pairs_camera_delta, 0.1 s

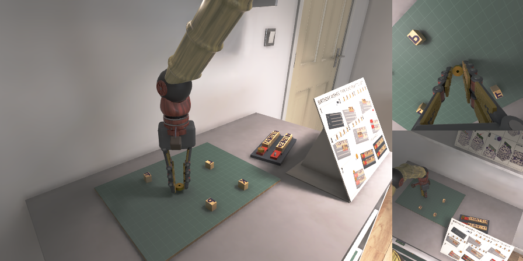R -47 146 665, 1 91 41, -100 5 -8, 22. Base. Camera 445, -1 -91 -40

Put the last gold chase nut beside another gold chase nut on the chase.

position x=+6 y=-20 z=-6 rotation rx=+0.0 ry=-3.0 rz=-1.4 grip=-6 | base forward=+0 left=+0 turn_left=+0.0
